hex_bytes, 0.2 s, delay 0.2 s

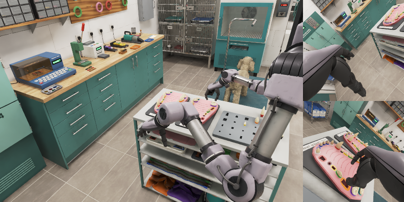R 391 782 1284, -2 100 0, -92 -2 40, 27, tips 15 17 124, 23 76 125, 5 43 74, -11 40 66, -27 38 59. L -15 625 709, 0 100 0, 69 0 -72, 96, tips 15 12 123, 26 -105 124, 5 -106 125, -16 -106 122, -40 -102 103. Base. Camera 922, -3 52 85, 100 5 0

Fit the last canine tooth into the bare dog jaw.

7CF7617DC80582C82BB73800800800800800800800800800800800800800800800800800800800800800000800800800800800800800800800800800800800800800800800800
